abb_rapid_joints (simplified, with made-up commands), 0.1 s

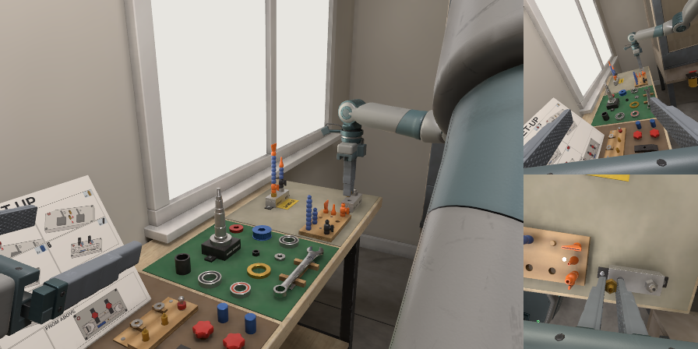R joints 39 38 -22 63 44 -95 -14, 646 -523 72, -1 1 -100, 22 -97 -1, 18. L joints -13 41 34 110 -63 80 -74, 453 396 329, 46 -86 -22, -88 -42 -19, 128. Torso joints 918. Base. Camera 37 539 525, 65 -69 -31, -73 -68 -1
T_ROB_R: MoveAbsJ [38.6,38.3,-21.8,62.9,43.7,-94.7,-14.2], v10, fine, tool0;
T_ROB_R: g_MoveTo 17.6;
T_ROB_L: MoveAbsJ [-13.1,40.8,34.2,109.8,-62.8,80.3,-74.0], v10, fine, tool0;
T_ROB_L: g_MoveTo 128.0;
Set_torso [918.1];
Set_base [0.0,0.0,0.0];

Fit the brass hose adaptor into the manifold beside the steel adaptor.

T_ROB_R: MoveAbsJ [39.7,38.1,-22.3,58.3,43.0,-91.9,-17.1], v200, fine, tool0;
T_ROB_R: g_MoveTo 0.0;
Set_base [-0.1,0.1,0.0];
